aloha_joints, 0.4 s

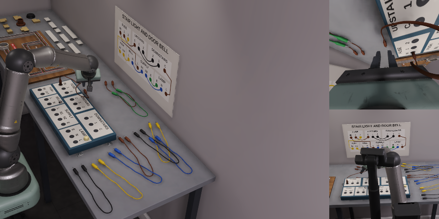R joints -25 15 -7 104 41 48 101, 517 272 79, 16 54 -83, -96 28 0, 20. Torso joints 345. Base. Camera -153 -1265 1168, 49 64 -59, 83 -55 9
[-0.438, 0.257, -0.124, 1.813, 0.710, 0.840, 1.758, 0.18, 0.345, 0.000, 0.000, 0.000]

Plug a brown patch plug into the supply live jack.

[-0.443, 0.368, -0.078, 1.744, 0.737, 0.845, 1.662, 0.18, 0.345, 0.000, 0.000, 0.000]
